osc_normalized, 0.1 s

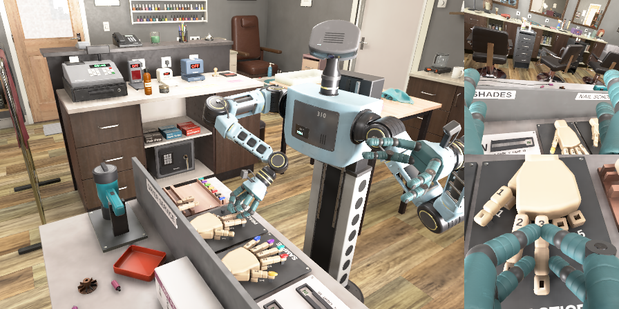R 445 -31 48, 74 -14 -66, -19 -98 1, 0, tips 19 -8 130, 19 6 130, -19 14 131, -19 -14 131. L 423 431 393, 92 -40 -7, -37 -90 24, 112, tips 19 66 131, 19 -66 131, -19 -66 131, -19 66 131. Base. Camera 1051 706 704, -57 -71 -42, -78 62 1

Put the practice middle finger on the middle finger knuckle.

[0.000, 0.000, 0.000, 0.000, 0.000, 0.000, 0.72, 0.000, -0.027, 0.000, 0.000, 0.027, 0.001, 0.000, 0.013, 0.000, 0.000, -0.013, 0.000, 0.000, 0.000, 0.000, 0.000, 0.000, 0.000, -1.00, 0.000, 0.000, 0.000, 0.000, 0.000, 0.000, 0.000, 0.000, 0.000, 0.000, 0.000, 0.000, 0.000, 0.000, 0.000]
